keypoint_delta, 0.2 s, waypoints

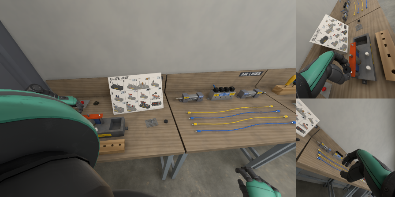R 344 484 118, 31 71 64, 12 -69 71, 19, tips 15 30 124, 24 64 125, 6 64 125, -10 40 66, -22 39 59. L -438 489 445, -1 100 -1, -81 -1 -58, 21, tips 14 -28 124, 25 -62 126, 6 -64 125, -10 -43 56, -22 -41 51. Base. Head 34 40. Camera 668, 0 64 77, 100 0 0

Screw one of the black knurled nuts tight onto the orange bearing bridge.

R500500499500503497501497503r500500500l500500500 L500499498531501499469500503t502484496i498509497m500506498r500501500l501502502 B500500500 E496501
